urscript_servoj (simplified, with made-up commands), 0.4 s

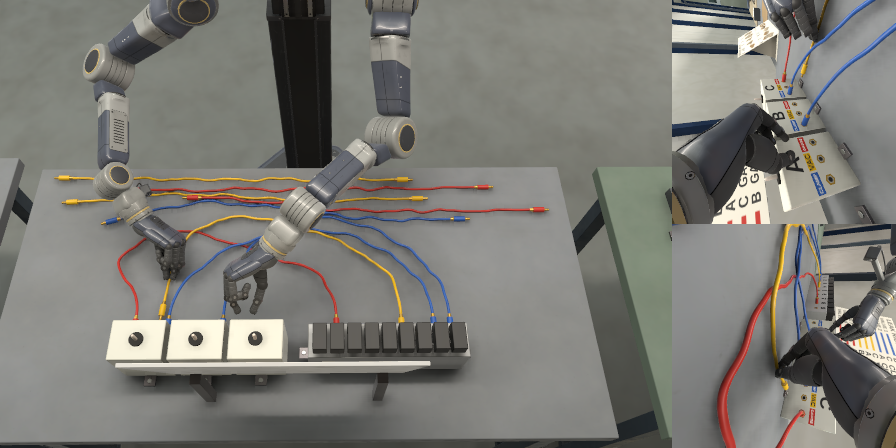R joints 78 51 -93 81 100 -39 -120, 561 -289 13, 74 -5 -67, 10 99 4, 0, tips 14 42 126, 16 56 126, 6 44 72, -10 40 64, -21 39 58. L joints -3 53 -41 58 44 -43 -73, 679 -95 114, 73 -3 -68, 0 100 -4, 7, tips 15 -31 124, 15 -63 126, 6 -44 74, -9 -40 66, -21 -39 59. Torso joints 608. Base. Camera 1076 81 1202, -47 1 -88, 1 100 0
right: servoj([1.3596, 0.8879, -1.6227, 1.4139, 1.7513, -0.6769, -2.0981])
right: rq_move(255)
right: set_thumb([0.014, 0.042, 0.126])
right: set_index([0.016, 0.056, 0.126])
right: set_middle([0.006, 0.044, 0.072])
right: set_ring([-0.010, 0.040, 0.064])
right: set_little([-0.021, 0.039, 0.058])
left: servoj([-0.0491, 0.9265, -0.7152, 1.0170, 0.7697, -0.7577, -1.2676])
left: rq_move(237)
left: set_thumb([0.015, -0.031, 0.124])
left: set_index([0.015, -0.063, 0.126])
left: set_middle([0.006, -0.044, 0.074])
left: set_ring([-0.009, -0.040, 0.066])
left: set_little([-0.021, -0.039, 0.059])
set_torso([0.608])
set_base([0.000, 0.000, 0.0000])

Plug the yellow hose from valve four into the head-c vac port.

right: servoj([1.3503, 0.8813, -1.6049, 1.3980, 1.7830, -0.7294, -2.1584])
right: set_thumb([0.016, 0.063, 0.119])
right: set_index([0.019, 0.037, 0.119])
right: set_middle([0.006, 0.044, 0.067])
right: set_ring([-0.010, 0.040, 0.059])
right: set_little([-0.021, 0.039, 0.054])
left: rq_move(236)
left: set_middle([0.006, -0.043, 0.073])
left: set_ring([-0.009, -0.041, 0.066])
set_base([0.000, 0.000, -0.0002])
